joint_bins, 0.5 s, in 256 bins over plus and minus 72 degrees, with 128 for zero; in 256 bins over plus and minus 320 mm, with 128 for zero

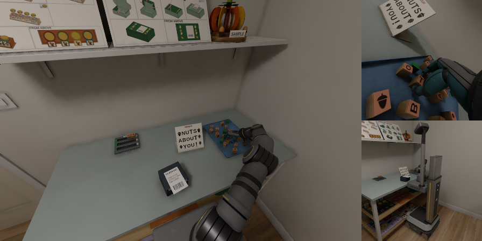R joints 67 65 20 52 31 63 -97, 466 -395 30, 14 7 -99, 90 40 15, 15, tips 13 20 104, 13 59 105, 6 36 62. Torso joints 472. Base. Camera 20 127 677, 74 -28 -62, -36 -93 0

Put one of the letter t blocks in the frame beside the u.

128 128 128 128 128 128 128 0 128 130 128 128 126 128 128 128 128 128 128 128 128
